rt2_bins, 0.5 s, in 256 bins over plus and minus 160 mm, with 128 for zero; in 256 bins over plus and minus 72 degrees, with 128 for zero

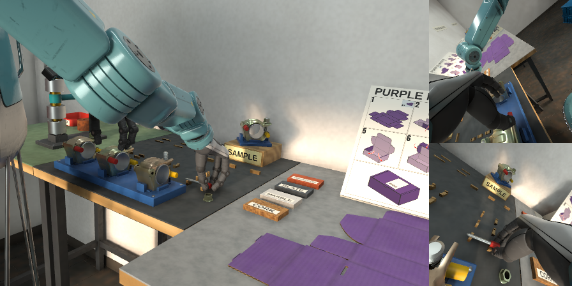R 529 53 18, -2 11 -99, 96 27 1, 6, tips 15 37 124, 22 60 126, 4 56 125. L 312 127 118, -2 -2 -100, -65 76 0, 56, tips 15 -12 124, 24 -82 125, 6 -83 126. Base. Camera 181 -684 335, 42 87 -25, 91 -42 6

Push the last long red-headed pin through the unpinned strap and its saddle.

0 128 128 138 128 128 128 255 128 130 127 128 128 128 129 126 127 136 124 128 125 124 130 134 128 122 128 128 132 128 128 132 128 128 128 128
